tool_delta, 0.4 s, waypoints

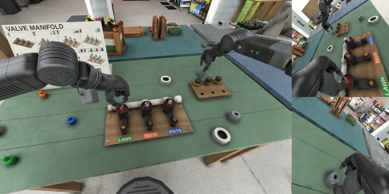R 342 383 579, 0 100 0, 1 0 100, 28, tips 15 17 124, 15 76 126, 6 44 74, -10 40 66, -22 40 59. L -90 334 265, 0 100 1, -79 0 -62, 5, tips 15 -33 124, 16 -60 125, 7 -45 63, -10 -43 55, -22 -42 50. Base. Head -6 41. Camera 440, 1 75 66, 100 -1 0

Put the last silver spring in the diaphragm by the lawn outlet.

R500502519500500499499t500500500i500500500m500500500r500500500l500500500 L499500511500500500495t501491497i501509497m500501501r500500500l500500500 B500500500
